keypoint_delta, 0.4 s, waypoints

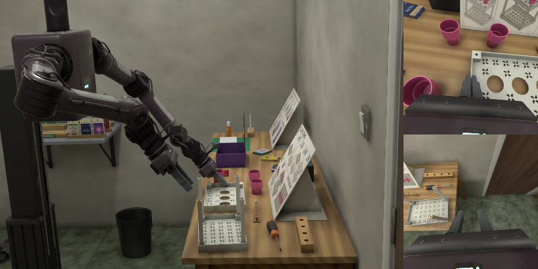R -65 501 1486, 60 80 -2, -3 0 -100, 34. L 58 759 2239, 64 77 -2, -4 1 -100, 2. Base. Camera 787, -1 23 97, 100 5 0

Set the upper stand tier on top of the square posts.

R500500500499499501499499501 L496352450501500505500500496 B500500500
